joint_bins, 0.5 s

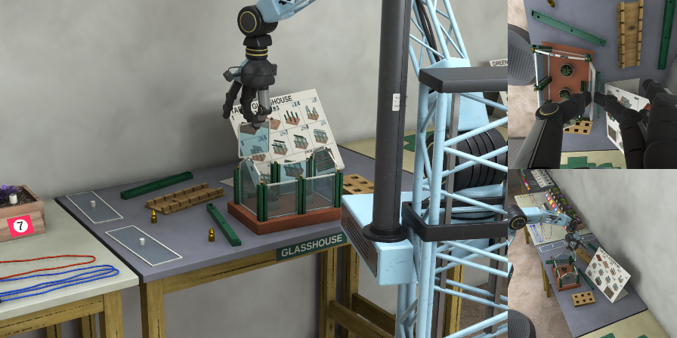R joints -13 27 25 96 -15 55 18, 647 362 263, 8 3 -100, 90 43 8, 0, tips 0 -12 175, 30 95 176, 0 9 178, -30 103 173. Torso joints 470. Base. Camera -1418 648 792, 94 -13 -31, -14 -99 -1

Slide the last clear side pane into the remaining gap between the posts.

127 127 125 138 127 119 151 0 128 128 128 128 128 128 128 128 128 128 128 128 128 128 128 128
